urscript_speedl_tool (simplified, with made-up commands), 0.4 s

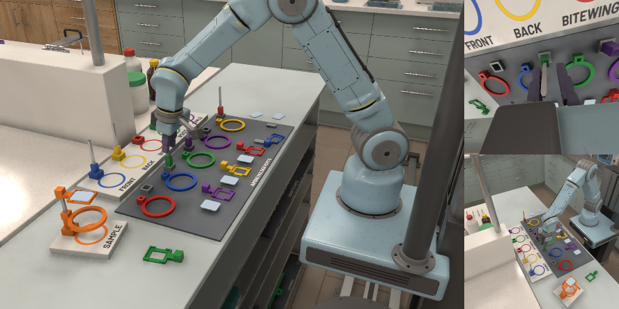R -177 554 964, -17 98 6, 39 1 92, 22. Camera 1529, -1 51 86, 100 2 0

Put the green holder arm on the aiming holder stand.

speedl(in_tool([-0.002, 0.005, 0.015, 0.00, 0.00, 0.00]), a=5)
rq_move(177)
